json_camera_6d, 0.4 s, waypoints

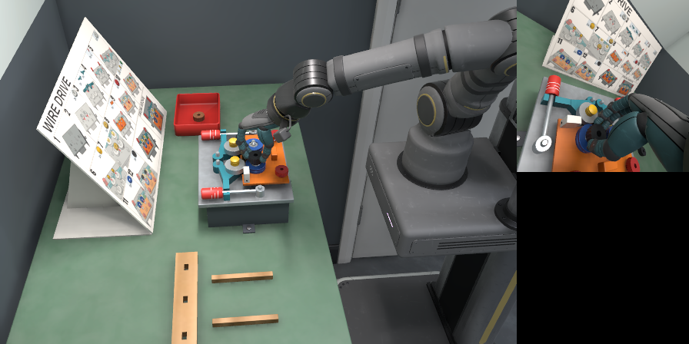R -6 -34 1015, 0 77 64, -83 -36 43, 21, tips 12 23 104, 20 55 105, 6 58 105. Base. Camera 1583, 0 -76 -66
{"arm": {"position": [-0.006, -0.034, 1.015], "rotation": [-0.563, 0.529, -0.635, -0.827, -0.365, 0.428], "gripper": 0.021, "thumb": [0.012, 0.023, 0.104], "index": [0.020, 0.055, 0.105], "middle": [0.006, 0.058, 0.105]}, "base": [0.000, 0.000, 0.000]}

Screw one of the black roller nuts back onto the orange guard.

{"arm": {"position": [-0.006, -0.032, 1.018], "rotation": [-0.991, -0.085, 0.099, 0.131, -0.652, 0.747], "gripper": 0.006, "thumb": [0.015, 0.042, 0.097], "index": [0.019, 0.046, 0.103], "middle": [0.005, 0.048, 0.102]}, "base": [0.000, 0.000, 0.000]}
